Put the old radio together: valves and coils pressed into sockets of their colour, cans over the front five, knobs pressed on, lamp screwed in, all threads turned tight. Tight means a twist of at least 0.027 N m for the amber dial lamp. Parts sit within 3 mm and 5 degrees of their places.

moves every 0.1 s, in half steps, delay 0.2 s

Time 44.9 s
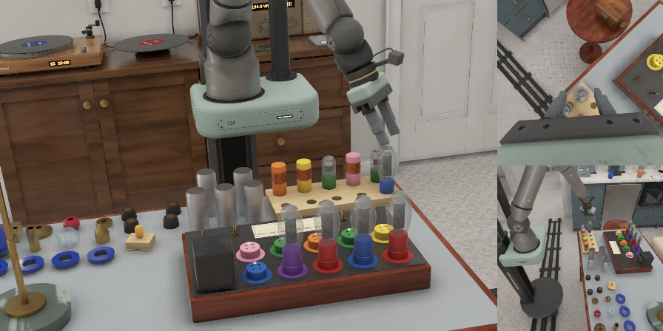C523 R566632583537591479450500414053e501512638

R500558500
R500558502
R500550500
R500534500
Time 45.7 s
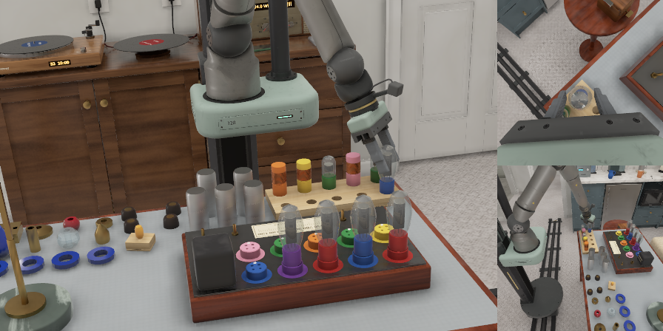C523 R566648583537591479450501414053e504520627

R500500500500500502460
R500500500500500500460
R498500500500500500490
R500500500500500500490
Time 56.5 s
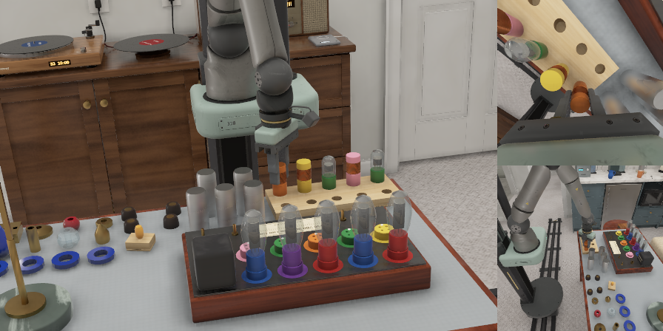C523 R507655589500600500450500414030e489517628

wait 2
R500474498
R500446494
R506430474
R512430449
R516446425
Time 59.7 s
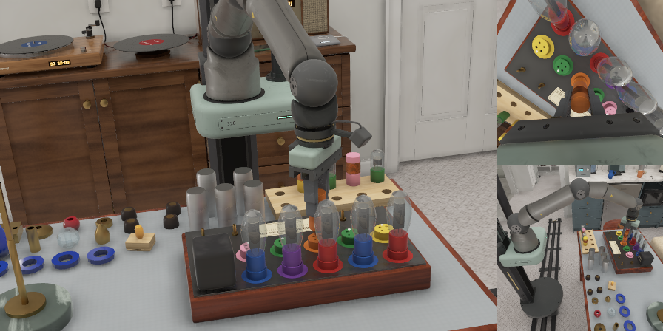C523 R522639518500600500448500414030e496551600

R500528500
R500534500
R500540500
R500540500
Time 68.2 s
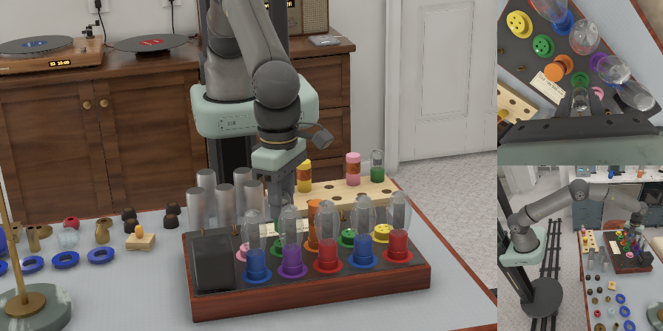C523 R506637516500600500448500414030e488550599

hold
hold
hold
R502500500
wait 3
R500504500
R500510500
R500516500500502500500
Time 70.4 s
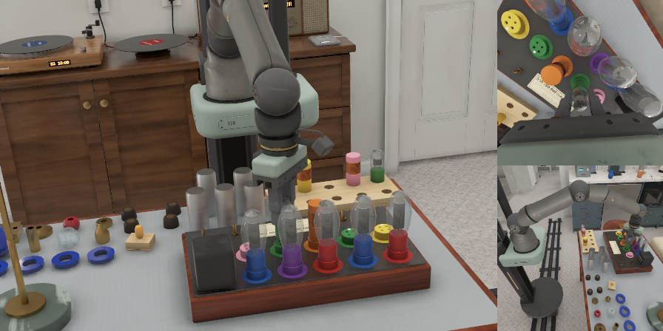C523 R507641516500600499448500415030e488551599

R500502500
R500488500
R500480500
R500480500
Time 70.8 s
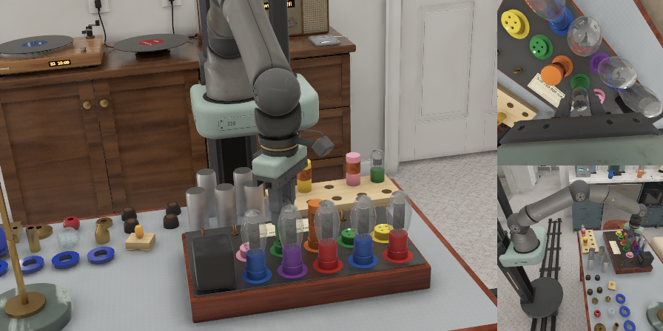C523 R507641516500600500448500415030e488551599

R500492500
hold
hold
hold
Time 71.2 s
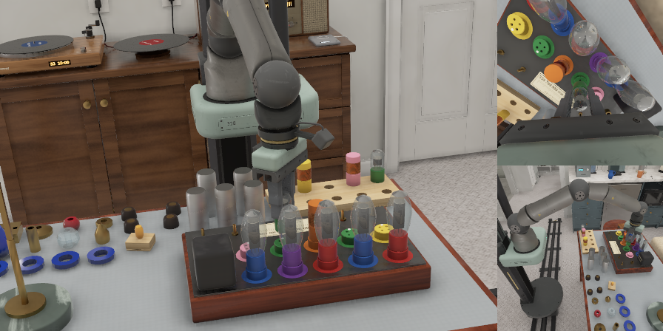C523 R507637516500600500448500415030e488550599

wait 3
R500506500
R498512500
R498516500
R500516500
R500522500
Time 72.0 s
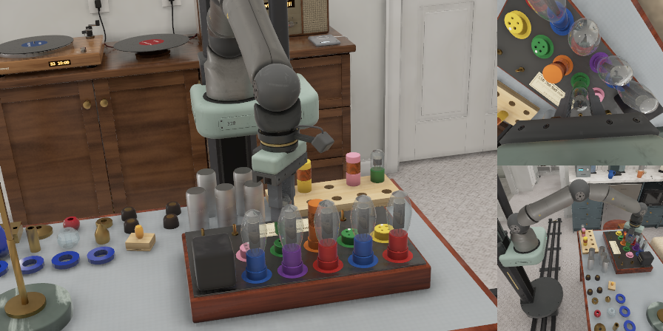C523 R506639516500600500448500415030e488550599

R500528500
R500536500
R500544500500500500500
R500542500
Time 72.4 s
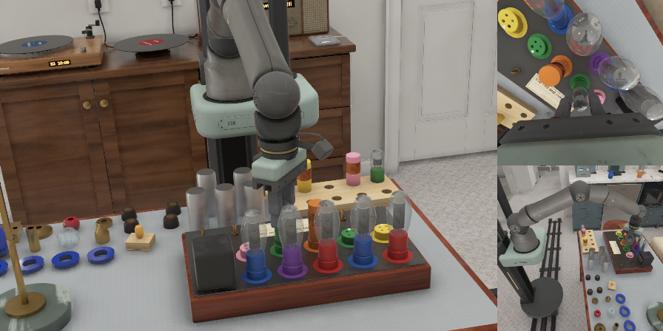C523 R506643516500600500448500415030e488552598

R500536500
R500512500
R500498500
R500494500
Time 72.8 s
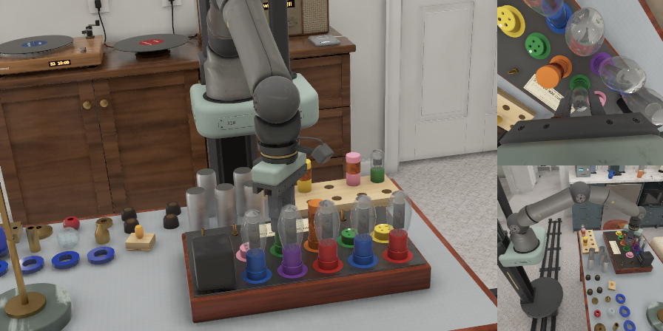C523 R506644516500600499448499415030e488553598

hold
hold
R500494500500500500511
hold
hold
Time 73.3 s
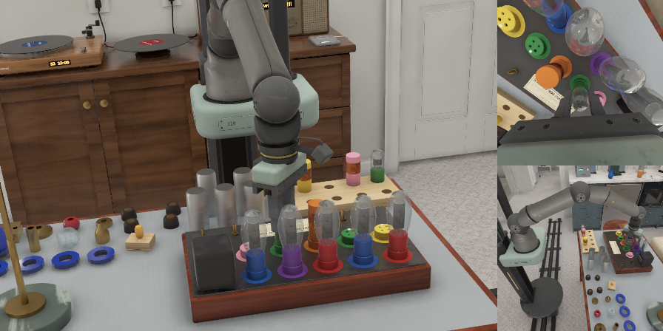C523 R506644516500600499448500415030e488552598

hold
hold
hold
R500474500
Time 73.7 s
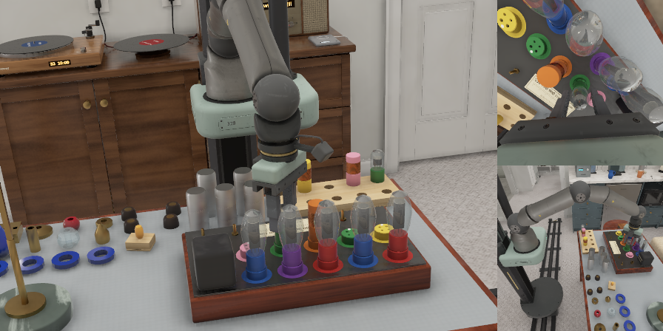C523 R506643516500600499448500415041e488552598

R502444502
R503420508
R505412520
R507420545
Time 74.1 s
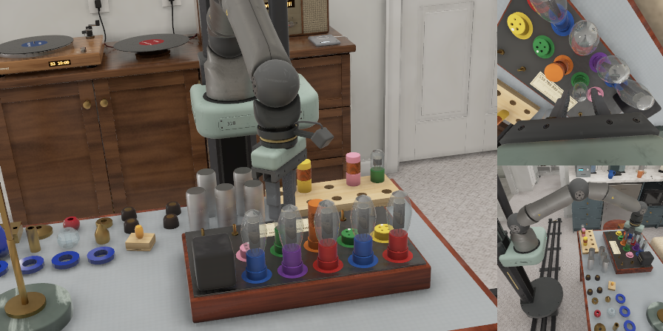C523 R507635516500600499448500415041e488549600

R511438569500502500500
R516468585
R519496596502502500500
R519514600502504500500
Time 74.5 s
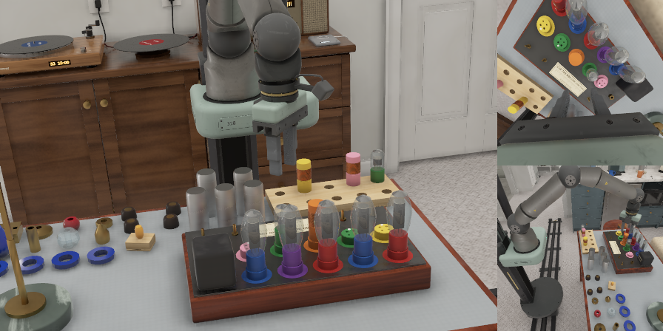C523 R509619528500600499447499415041e487534609

R519520598
R517524598502502500500
R517524598502502500500
R519524598
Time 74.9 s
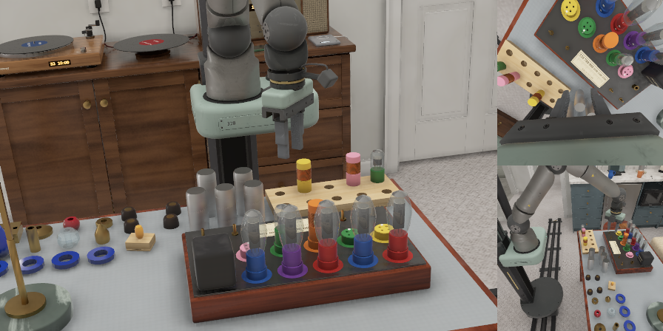C523 R513623549500600499445499416041e488520623

R519522598500502500500
R517524598
R517526598502502500500
R515534589502504500500
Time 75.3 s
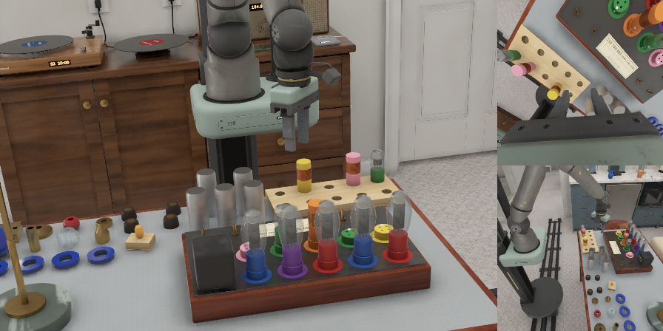C523 R517628571500600499444499417041e489512634

R514544577
R508550551
R504548522
R501534508
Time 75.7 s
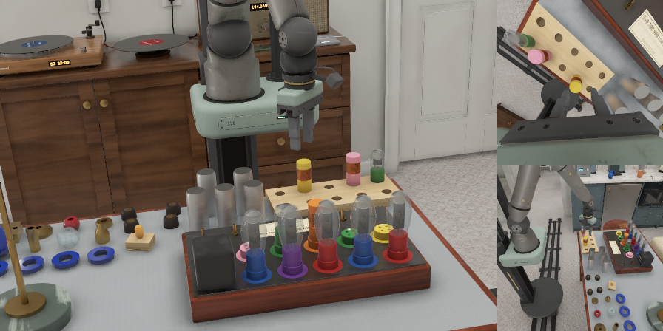C523 R520636589500600500443500418041e491509641

R500518502
hold
hold
R500500500
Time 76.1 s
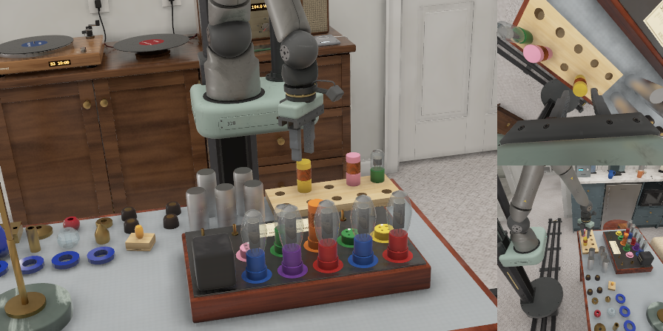C523 R520643591500600500443500418041e493511638

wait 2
R500516500
R502534500
R502544498
R500544500
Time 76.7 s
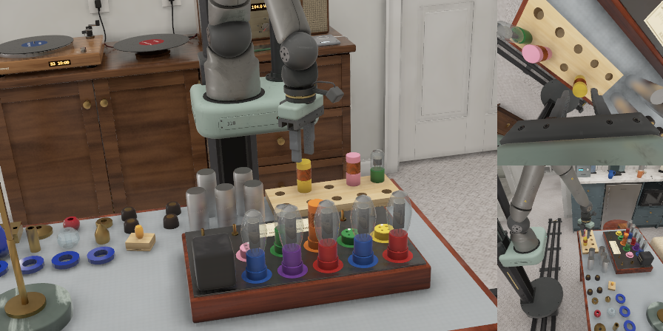C523 R520644591500600500443500418041e494512636

R500536500
R500526500
R500512500
hold
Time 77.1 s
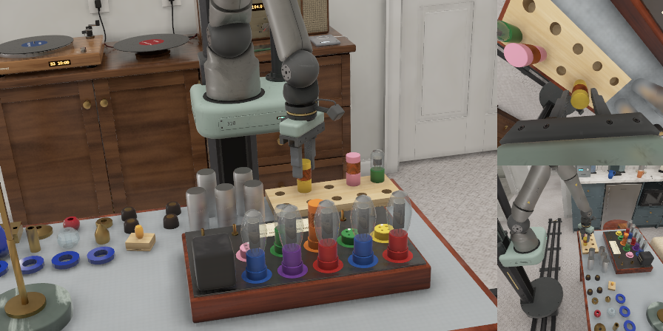C523 R520653591500600500443500418041e497516630

R500500500
R500500500500500500460
hold
hold
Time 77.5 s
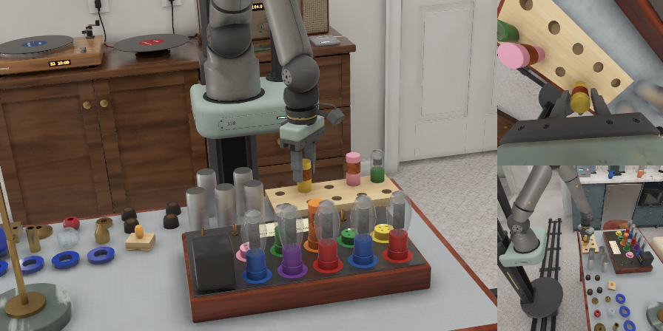C523 R520655591500600500443500418041e497517629

hold
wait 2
R500472498
R502444494
R512430475
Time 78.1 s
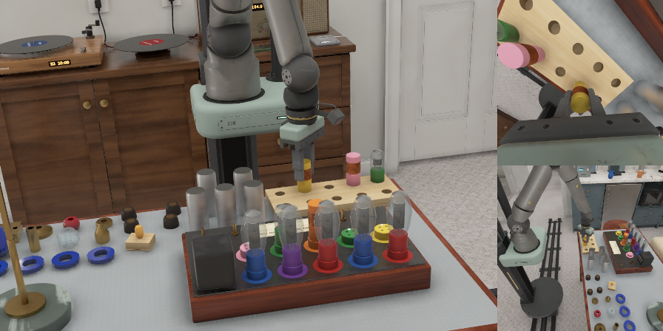C523 R520654591500600500443500418030e497517629

R526430448
R536446426
R541466413
R545478407500502500500
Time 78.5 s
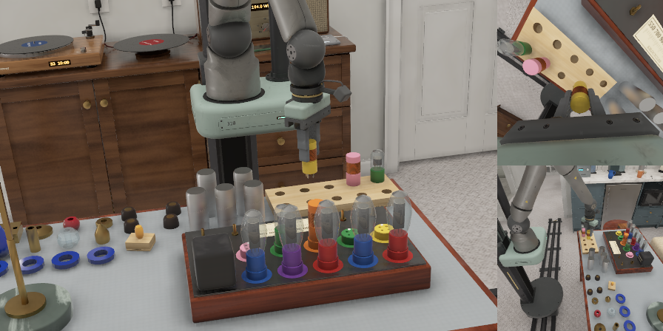C523 R524639583500600500443500418030e494513635

R545480407
R545478407
R545478405
R543478407
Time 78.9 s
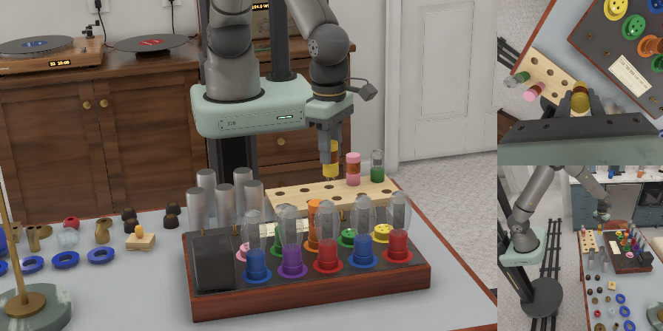C523 R534634563500600501442500418030e498519626

R543480407
R545478407
R545482407
R541500411498502500500
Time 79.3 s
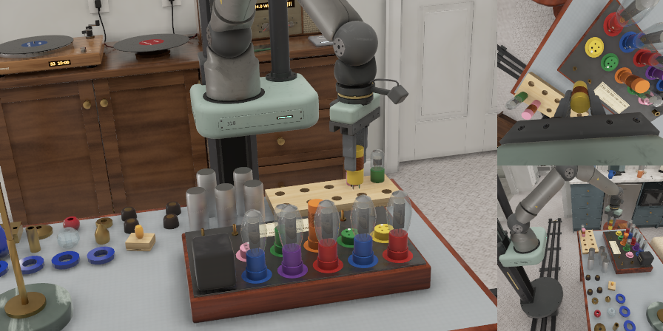C523 R544629542500600501442500418030e503531615

R538522421
R524538450
R510546479
R502534494
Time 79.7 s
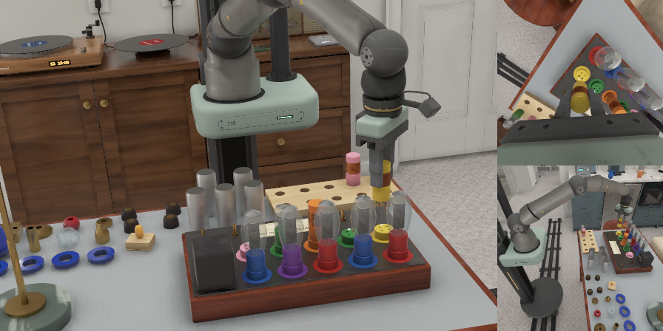C523 R552631524499600501441500419030e511552604

R500520498
hold
hold
R500500500
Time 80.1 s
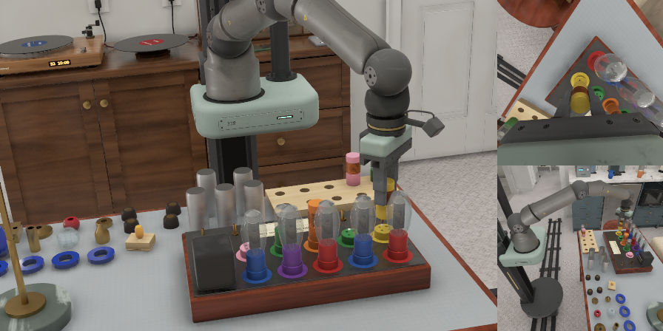C523 R553638523499600500441500419030e513558601

hold
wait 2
R500504500
R500508502
R500514502
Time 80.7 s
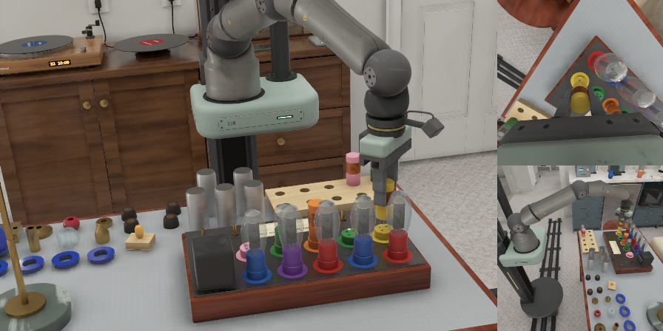C523 R552638523500600500441500419030e512558601

R500516500
R500524500
R500528500
R500536500
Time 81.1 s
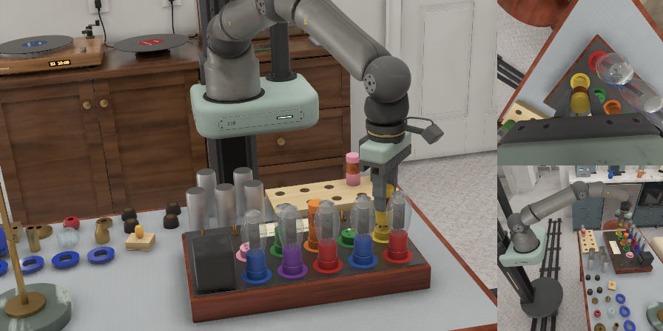C523 R552641523500600500441500419030e513559601

R500544500
R500542500
R500538500
R500514500
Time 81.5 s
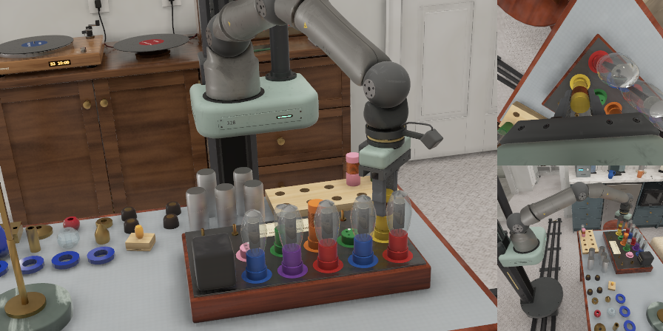C523 R552643523500600500441499419030e513560600

R500498500
R500494500
hold
hold
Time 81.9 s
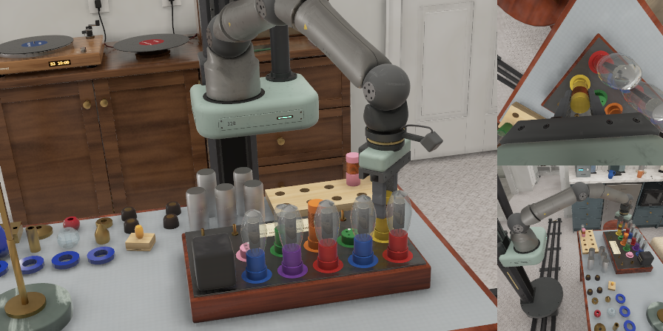C523 R552644523500600500441500419030e513560600

R500494500500502500511
hold
hold
hold
hold
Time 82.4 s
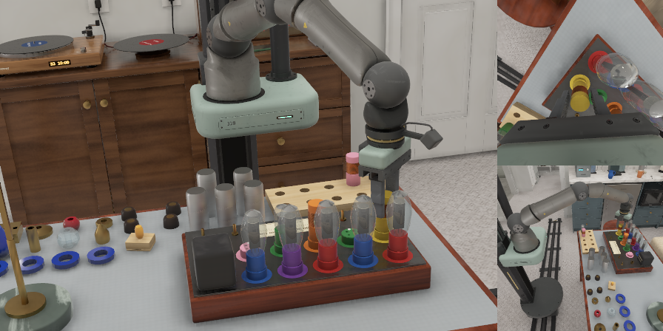C523 R552643523500600500441500419041e512559601

hold
R500472500
R500442502
R502414504
R501404510
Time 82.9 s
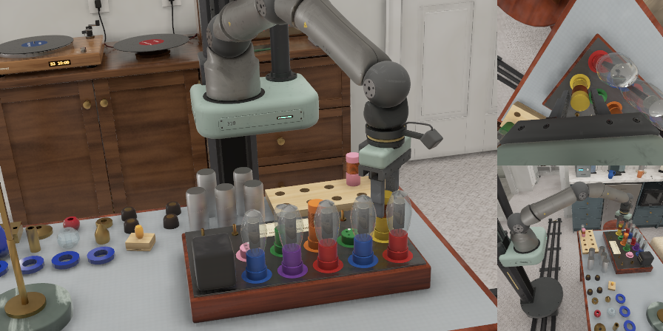C523 R552641523500600500441500419041e512559601

R504406530
R506420555
R510452579500498500500
R513486597
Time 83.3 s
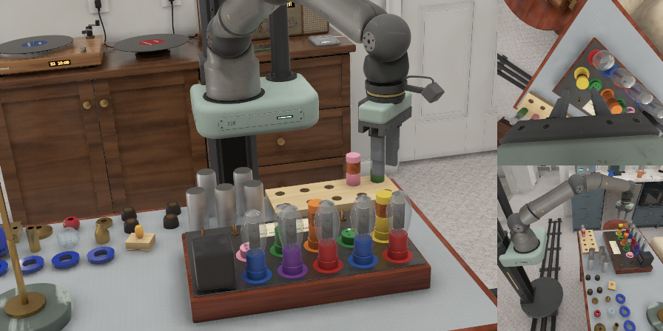C523 R553621526500600500441500420041e511548606

R512512603
R513524601
R513528601502498500500
R513530601
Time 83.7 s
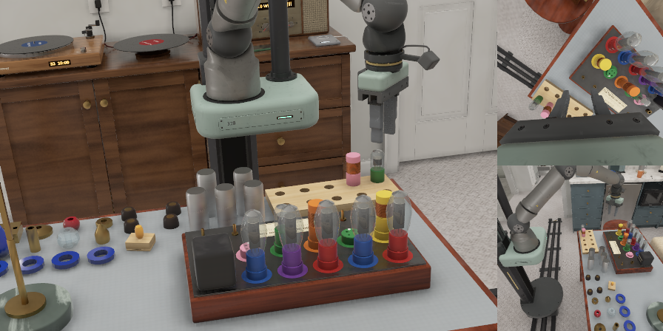C523 R555616546500600499441499419041e508529619

R511530601
R513530601
R513528601
R513530599
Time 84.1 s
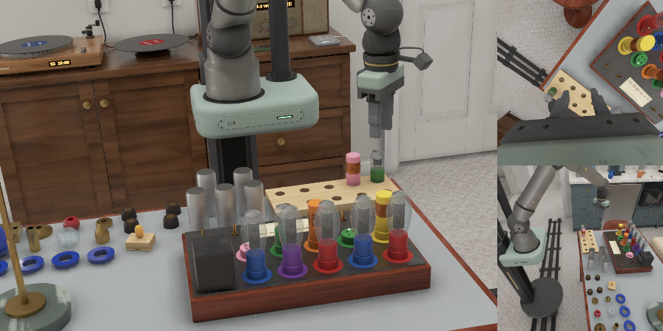C523 R558623569500600500442500418041e508520630

R511540593
R510548583500498500500
R506552555
R504550528
